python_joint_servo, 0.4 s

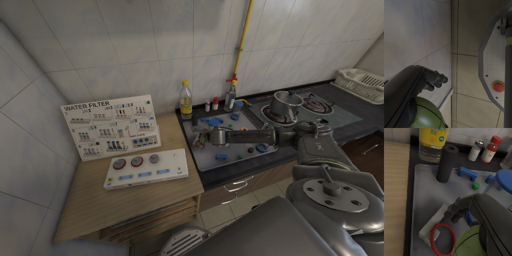R joints 53 62 -82 112 22 -61 112, 493 -272 868, 20 29 -94, 81 -59 -1, 65, tips 15 7 125, 24 87 125, 6 87 125, -9 40 66, -21 39 60. L joints 23 28 -122 58 59 -36 102, 28 257 487, -76 -24 -61, -39 -59 71, 96, tips 15 12 123, 21 -106 124, 4 -106 125, -13 -107 122, -28 -104 102. Torso joints 472. Base. Head -25 45. Camera 96 -35 1444, 64 -30 -71, -42 -91 0
right.servo_j([0.933, 1.079, -1.425, 1.961, 0.390, -1.068, 1.959])
right.gripper.move(0.065)
right.move_thumb(0.015, 0.007, 0.125)
right.move_index(0.024, 0.087, 0.125)
right.move_middle(0.006, 0.087, 0.125)
right.move_ring(-0.009, 0.040, 0.066)
right.move_little(-0.021, 0.039, 0.060)
left.servo_j([0.408, 0.486, -2.128, 1.015, 1.024, -0.630, 1.784])
left.gripper.move(0.096)
left.move_thumb(0.015, 0.012, 0.123)
left.move_index(0.021, -0.106, 0.124)
left.move_middle(0.004, -0.106, 0.125)
left.move_ring(-0.013, -0.107, 0.122)
left.move_little(-0.028, -0.104, 0.102)
torso.move(0.472)
base.move(0.000, 0.000, 0.000)
head.move(-0.436, 0.785)

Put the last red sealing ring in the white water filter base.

right.servo_j([0.926, 1.075, -1.425, 1.953, 0.374, -1.064, 1.965])
right.gripper.move(0.066)
head.move(-0.434, 0.785)
